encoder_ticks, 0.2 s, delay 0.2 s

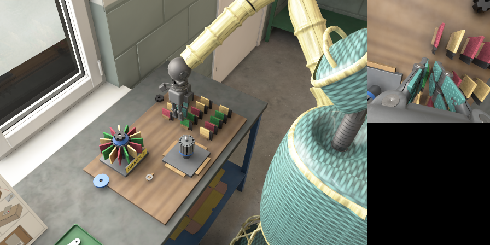R joints 137 25 38 117 -57 -52 60, 639 -91 77, 0 0 -100, 2 -100 0, 15. Torso joints 448. Camera 59 681 1046, 40 -56 -73, -81 -59 0
3604,2327,2481,3380,1402,1457,2728,15,448

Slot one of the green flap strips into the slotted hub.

3584,2316,2466,3384,1375,1489,2748,14,448
